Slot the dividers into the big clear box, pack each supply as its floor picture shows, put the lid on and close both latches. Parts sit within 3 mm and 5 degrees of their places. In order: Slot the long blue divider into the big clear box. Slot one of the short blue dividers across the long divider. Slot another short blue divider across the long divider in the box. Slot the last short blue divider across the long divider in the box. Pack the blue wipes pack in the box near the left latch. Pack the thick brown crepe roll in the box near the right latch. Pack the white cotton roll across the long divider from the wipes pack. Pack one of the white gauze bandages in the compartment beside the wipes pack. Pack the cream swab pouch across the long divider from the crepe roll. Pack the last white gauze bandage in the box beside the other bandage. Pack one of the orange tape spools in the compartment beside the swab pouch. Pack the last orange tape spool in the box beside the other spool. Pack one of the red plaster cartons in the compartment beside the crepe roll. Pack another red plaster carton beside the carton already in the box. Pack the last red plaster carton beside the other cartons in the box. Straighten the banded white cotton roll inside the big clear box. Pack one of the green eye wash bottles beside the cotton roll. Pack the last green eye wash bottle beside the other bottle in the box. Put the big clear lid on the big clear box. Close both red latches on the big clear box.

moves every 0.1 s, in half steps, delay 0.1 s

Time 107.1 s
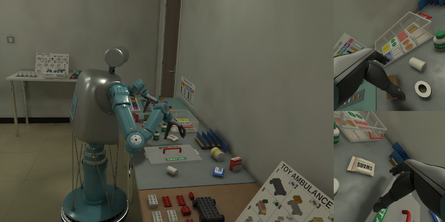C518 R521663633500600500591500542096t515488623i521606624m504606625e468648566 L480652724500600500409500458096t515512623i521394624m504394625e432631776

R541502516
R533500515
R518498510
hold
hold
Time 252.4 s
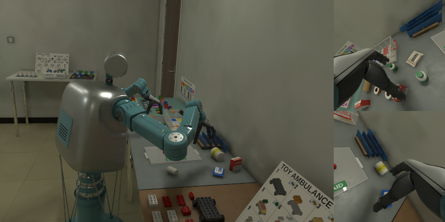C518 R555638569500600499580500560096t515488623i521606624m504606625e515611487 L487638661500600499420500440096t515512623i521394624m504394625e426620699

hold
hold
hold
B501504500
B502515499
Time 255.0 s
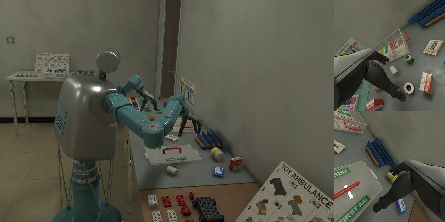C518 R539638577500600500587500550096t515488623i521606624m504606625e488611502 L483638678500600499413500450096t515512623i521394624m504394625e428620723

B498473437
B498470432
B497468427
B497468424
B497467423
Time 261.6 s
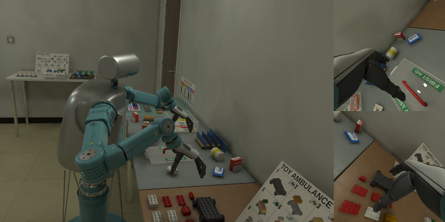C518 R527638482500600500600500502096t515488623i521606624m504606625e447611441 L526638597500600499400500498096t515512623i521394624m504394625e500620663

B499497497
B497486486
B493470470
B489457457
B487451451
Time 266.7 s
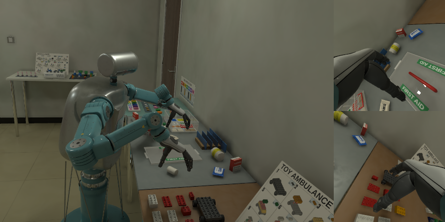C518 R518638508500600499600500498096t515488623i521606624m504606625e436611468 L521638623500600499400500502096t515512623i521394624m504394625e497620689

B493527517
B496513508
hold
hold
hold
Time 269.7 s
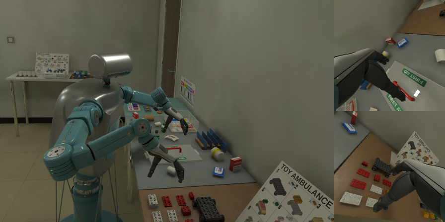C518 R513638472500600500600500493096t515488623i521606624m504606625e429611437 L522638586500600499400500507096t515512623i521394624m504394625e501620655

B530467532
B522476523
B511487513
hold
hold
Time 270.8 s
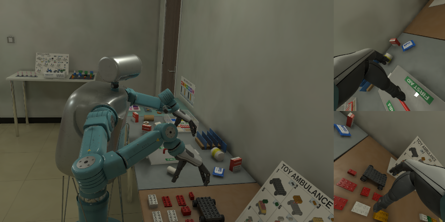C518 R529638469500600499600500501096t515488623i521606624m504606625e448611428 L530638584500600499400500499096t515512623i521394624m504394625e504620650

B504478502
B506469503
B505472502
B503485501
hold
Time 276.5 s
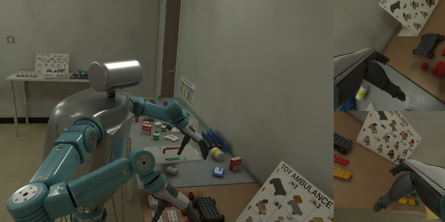C518 R513638410500600500598500481096t515488623i521606624m504606625e425611386 L536638523500600499402500519096t515512623i521394624m504394625e524620593

hold
hold
hold
B500503508
B499509524
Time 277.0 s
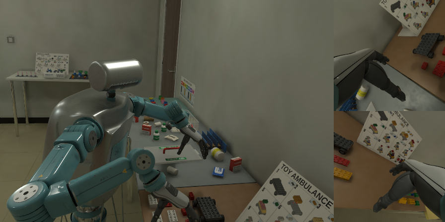C518 R513638410500600500598500481096t515488623i521606624m504606625e426611387 L536638523500600499402500519096t515512623i521394624m504394625e524620594

B498516541
B498521553
B498522555
B498519548
B499513534
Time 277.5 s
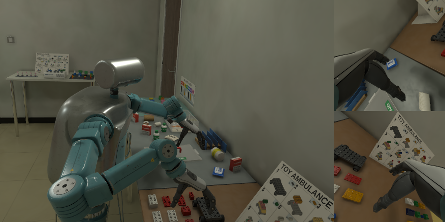C518 R533638441500600499600500499096t515488623i521606624m504606625e452611401 L535638556500600499400500500096t515512623i521394624m504394625e510620623

B500505515
hold
hold
hold
hold
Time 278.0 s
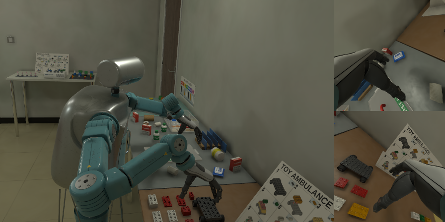C518 R536638445500600500600500502096t515488623i521606624m504606625e455611403 L534638560500600499400500498096t515512623i521394624m504394625e508620626

hold
hold
B501497500
B504486499
B507475499
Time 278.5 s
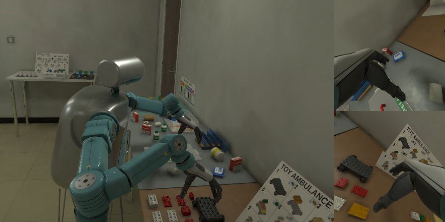C518 R536638445500600499600500502096t515488623i521606624m504606625e456611401 L535638560500600499400500498096t515512623i521394624m504394625e509620624

B508471499
B506478499
hold
hold
hold
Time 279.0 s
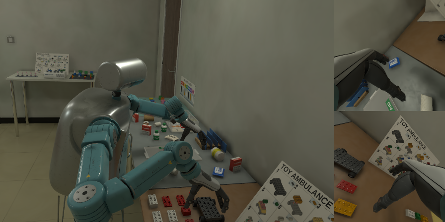C518 R539638434500600500600500502096t515488623i521606624m504606625e458611392 L538638549500600499400500498096t515512623i521394624m504394625e512620615

hold
hold
hold
hold
B500504505
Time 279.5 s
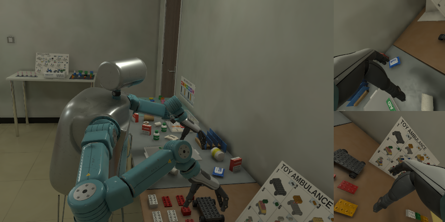C518 R539638434500600500600500502096t515488623i521606624m504606625e458611392 L538638549500600499400500498096t515512623i521394624m504394625e511620615

B499514516
B497526529
B495536541
B494545552
B493553561
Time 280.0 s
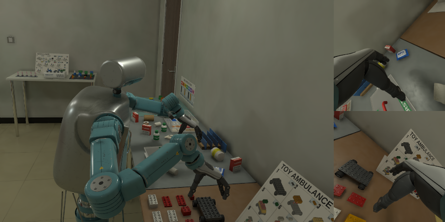C518 R545638459500600500599500512096t515488623i521606624m504606625e472611413 L533638573500600500401500488096t515512623i521394624m504394625e497620641

B492559568
B490562572
B490564573
B490563572
B491560570
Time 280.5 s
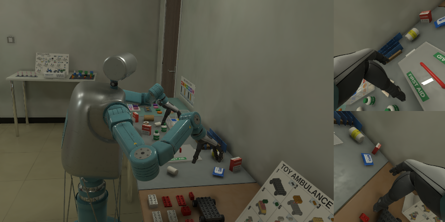C518 R550638535500600499591500540096t515488623i521606624m504606625e492611465 L505638640500600499409500460096t515512623i521394624m504394625e455620691

B492555565
B493549557
B494541547
B496531536
B498520523
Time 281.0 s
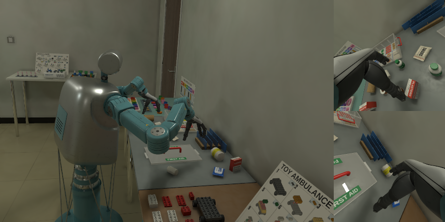C518 R541638583500600499582500557096t515488623i521606624m504606625e498611506 L476638678500600499418500443096t515512623i521394624m504394625e415620720

B499508510
hold
hold
hold
hold
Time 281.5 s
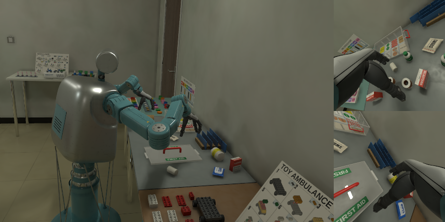C518 R539638590500600500580500560096t515488623i521606624m504606625e498611509 L472638683500600499420500440096t515512623i521394624m504394625e412620721

hold
hold
B501501500
B503505500
B506512500
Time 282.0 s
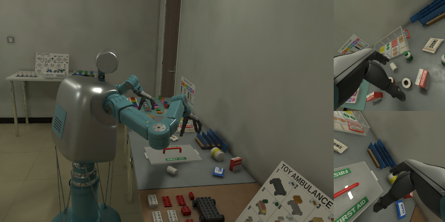C518 R539638591500600500580500560096t515488623i521606624m504606625e498611510 L472637684500600500420500440096t515512623i521394624m504394625e412620722

B511520500
B515528500
B518534500
B521540500
B524545499
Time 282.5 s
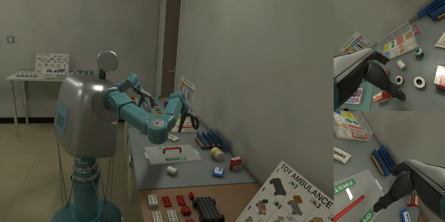C518 R536638609500600500580500560096t515488623i521606624m504606625e495611528 L469637701500600499420500440096t515512623i521394624m504394625e409620740

B527549499
B529553500
B531557500
B532559500
B533560500
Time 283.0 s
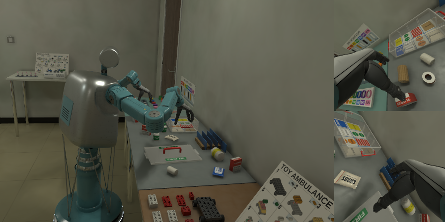C518 R532638643500600500580500559096t515488623i521606624m504606625e490611562 L464638736500600499420500441096t515512623i521394624m504394625e404620774

B533561499
B533560499
B532559500
B530557500
B529554500
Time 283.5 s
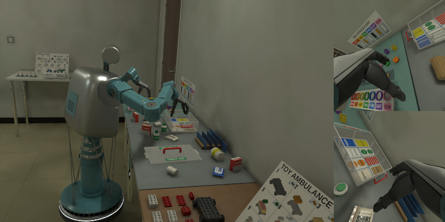C518 R526638680500600500581500559096t515488623i521606624m504606625e485611599 L459638773500600499419500441096t515512623i521394624m504394625e399620811

B527550500
B525545500
B522539499
B518534499
B515528500
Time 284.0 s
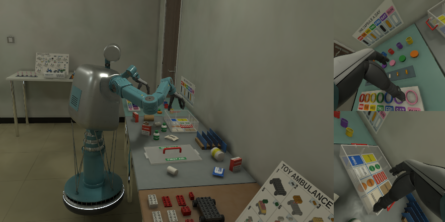C518 R523638706500600499581500559096t515488623i521606624m504606625e481611626 L456638800500600499419500441096t515512623i521394624m504394625e396620838

B511521500
B507514500
B503506500
hold
hold
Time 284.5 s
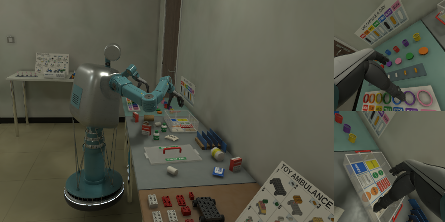C518 R522638714500600500581500559096t515488623i521606624m504606625e480611633 L454638807500600499419500441096t515512623i521394624m504394625e395620846

hold
hold
hold
hold
B499498500
B495489500
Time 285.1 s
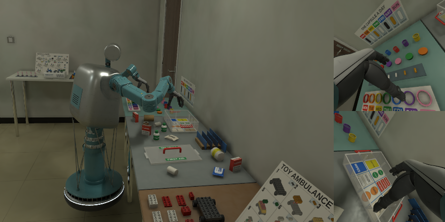C518 R522638713500600500581500559096t515488623i521606624m504606625e480611633 L455638807500600499419500441096t515512623i521394624m504394625e395620845

B489475501
B484463501
B481457501
B482459501
B486469501
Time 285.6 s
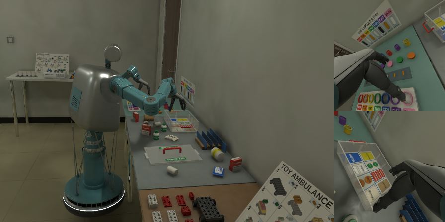C518 R526638693500600500580500559096t515488623i521606624m504606625e485611613 L459637786500600499420500441096t515512623i521394624m504394625e399620825

B492483500
hold
hold
hold
hold
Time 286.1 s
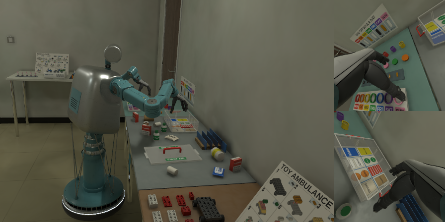C518 R527638689500600500580500560096t515488623i521606624m504606625e486611608 L460638782500600499420500440096t515512623i521394624m504394625e400620821

hold
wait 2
R500508500 L500506500
R502522501e502516501 L502522501e504518506
R501538503499500502500e506538502 L502540501499500502500e511532512
R501548503e506560506 L501548503e514536515
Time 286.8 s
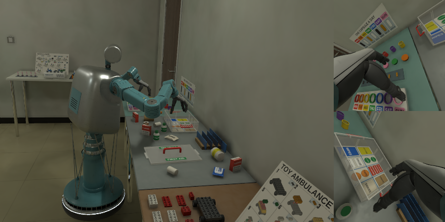C518 R527642689500600500580500559096t515488623i521606624m504606625e486615608 L460641782500600499420500441096t515512623i521394624m504394625e401624822

R500542500e504568508 L500542500e513528517
R499530497501500498500e504564508 L499530497501500498500e514520515
R499514497e502540507 Le509508509
R498502499e501514503 L498502499
hold
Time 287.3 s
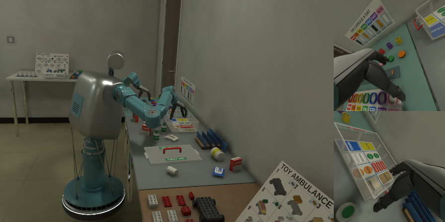C518 R527649689500600500580500559096t515488623i521606624m504606625e487628610 L460649782500600499420500440096t515512623i521394624m504394625e403628825

hold
hold
B500501500
L500500500 B504507492
B510519475
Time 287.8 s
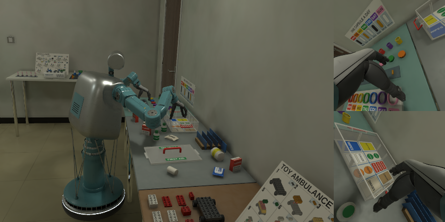C518 R527649689500600500581500559096t515488623i521606624m504606625e486628610 L460649782500600499420500441096t515512623i521394624m504394625e404628826

B518532458
B522541449
B522541448
B519534456
B512521473
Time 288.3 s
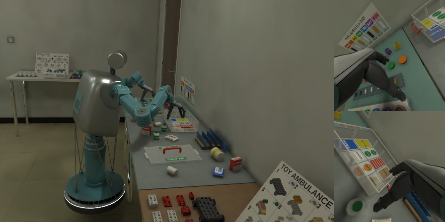C518 R522649686500600500589500545096t515488623i521606624m504606625e467628615 L471649789500600499411500455096t515512623i521394624m504394625e424628841

hold
hold
hold
hold
hold
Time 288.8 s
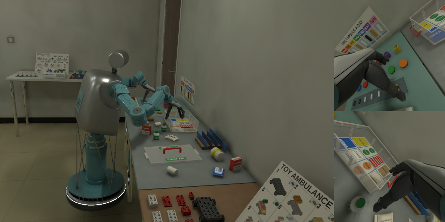C518 R521649685500600500591500542096t515488623i521606624m504606625e466628615 L473649790500600499409500457096t515512623i521394624m504394625e426628842

hold
hold
B500496492
B501489476
B502481458
B502476447
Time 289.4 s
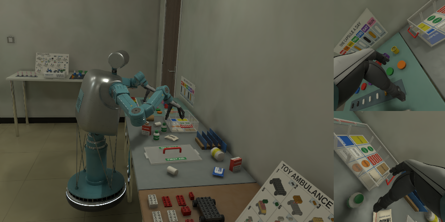C518 R521649676500600499593500538096t515488623i521606624m504606625e461628606 L478649782500600499408500462096t515512623i521394624m504394625e437628835

B502475446
B502479453
B501485467
B500494486
hold
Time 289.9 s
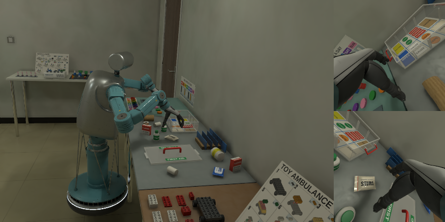C518 R516650642500600500598500522096t515488623i521606624m504606625e447628586 L492649754500600500402500478096t515512623i521394624m504394625e458628816

hold
hold
hold
hold
hold
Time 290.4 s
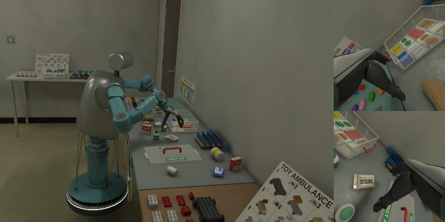C518 R516650643500600500597500522096t515488623i521606624m504606625e448628586 L492649755500600499403500478096t515512623i521394624m504394625e457628817

B499497501
B496489506
B492477512
B488464518
B485454523
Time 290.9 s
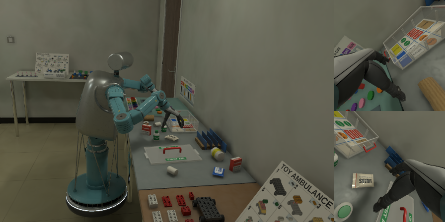C518 R517649639500600499597500525096t515488623i521606624m504606625e451628579 L490649751500600499403500475096t515512623i521394624m504394625e452628809

B483447527
B481443529
B481441530
B481442529
B483446527
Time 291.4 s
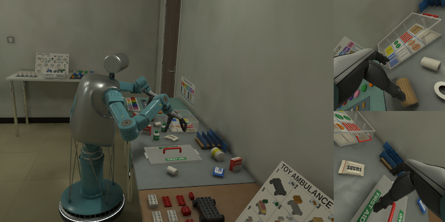C518 R522649622500600500594500535096t515488623i521606624m504606625e463628554 L483649730500600499406500465096t515512623i521394624m504394625e439628784

B485453524
B487461520
B490471515
B494483509
hold
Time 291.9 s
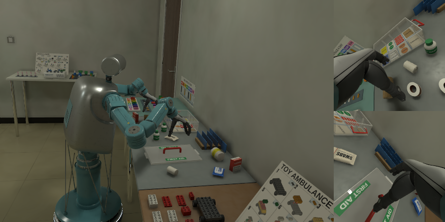C518 R526650609500600500591500542096t515488623i521606624m504606625e471628540 L479649714500600499409500458096t515512623i521394624m504394625e432628767

hold
hold
hold
hold
hold
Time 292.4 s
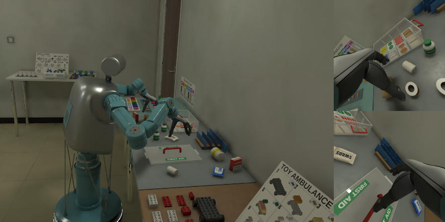C518 R526650610500600500591500542096t515488623i521606624m504606625e471628540 L479649714500600499409500458096t515512623i521394624m504394625e432628767

hold
B502495494
B508483480
B513468464
B517457453
B519452449
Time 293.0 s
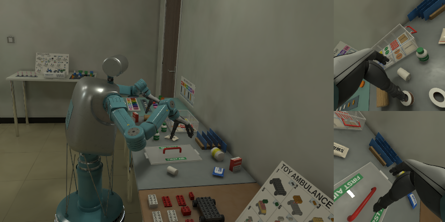C518 R531649592500600499594500535096t515488623i521606624m504606625e470628523 L491649700500600499406500465096t515512623i521394624m504394625e453628753

B518455451
B514464460
B509478475
hold
hold
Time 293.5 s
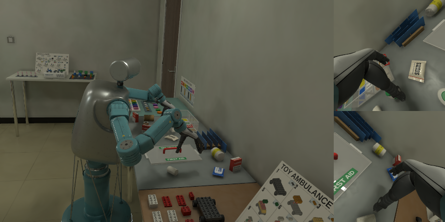C518 R536650555500600500598500521096t515488623i521606624m504606625e467628500 L513649668500600500402499479096t515512623i521394624m504394625e479628730

hold
hold
hold
hold
hold
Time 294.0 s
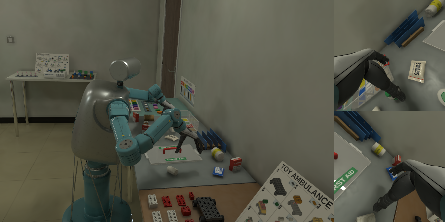C518 R536650557500600500598500522096t515488623i521606624m504606625e467628501 L512649669500600499402500478096t515512623i521394624m504394625e478628731

B498496506
B495486518
B491473534
B487461548
B484453559
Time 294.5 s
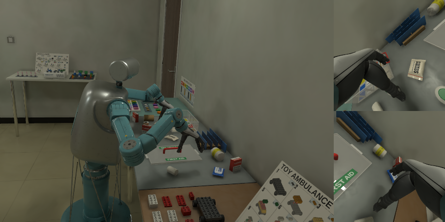C518 R540649559500600499596500529096t515488623i521606624m504606625e477628497 L508649669500600499404500471096t515512623i521394624m504394625e466628727

B483447566
B482445569
B483447567
B485453560
B487461550
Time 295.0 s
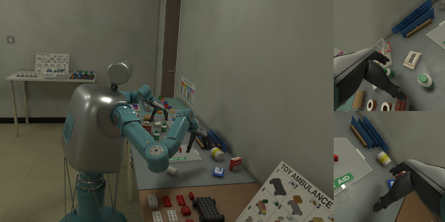C518 R551649565500600499584500554096t515488623i521606624m504606625e506628489 L491649663500600499416500446096t515512623i521394624m504394625e437628709

B490472537
B494484521
hold
hold
hold
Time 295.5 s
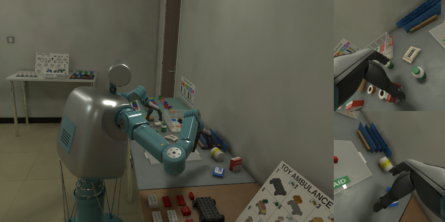C518 R554650568500600500580500560096t515488623i521606624m504606625e514628489 L486649661500600499420500440096t515512623i521394624m504394625e430628703

hold
hold
hold
B500500500
B500507500
B501522500
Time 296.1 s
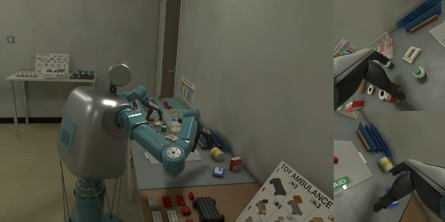C518 R554650568500600500580500560096t515488623i521606624m504606625e513628489 L486649661500600499420500440096t515512623i521394624m504394625e429628704

B501537501
B501547501
B501548501
B501542501
B501529501
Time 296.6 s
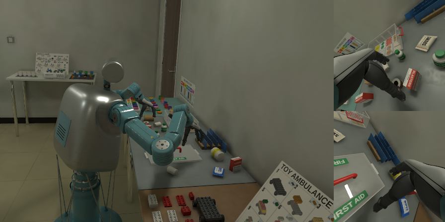C518 R540649588500600499580500560096t515488623i521606624m504606625e500628509 L472649681500600499420500440096t515512623i521394624m504394625e415628723

hold
hold
hold
hold
hold
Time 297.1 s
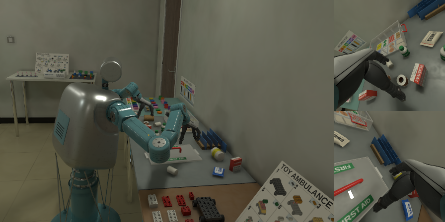C518 R539649590500600500580500560096t515488623i521606624m504606625e499628511 L471649683500600499420500440096t515512623i521394624m504394625e414628725

hold
hold
B498496500
B493485500
B488474499
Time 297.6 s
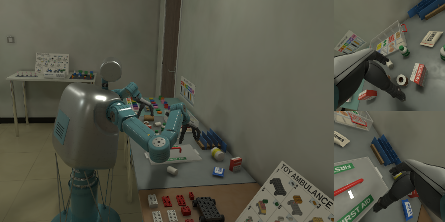C518 R540649586500600499580500560096t515488623i521606624m504606625e500628508 L472649679500600499420500440096t515512623i521394624m504394625e414628722

B487470499
B490477499
hold
hold
hold
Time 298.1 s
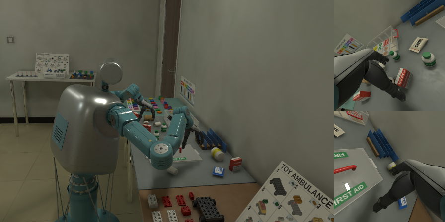C518 R541649578500600500580500560096t515488623i521606624m504606625e502628498 L474649670500600499420500440096t515512623i521394624m504394625e417628712

hold
hold
hold
hold
B503499493
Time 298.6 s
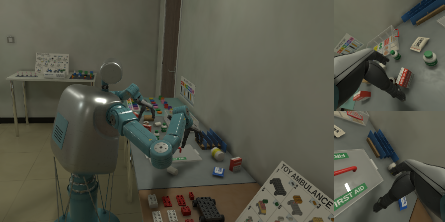C518 R542650578500600500580500560096t515488623i521606624m504606625e502628498 L474649670500600499420500440096t515512623i521394624m504394625e417628713

B511496477
B519493459
B524490448
B525490447
B521492455
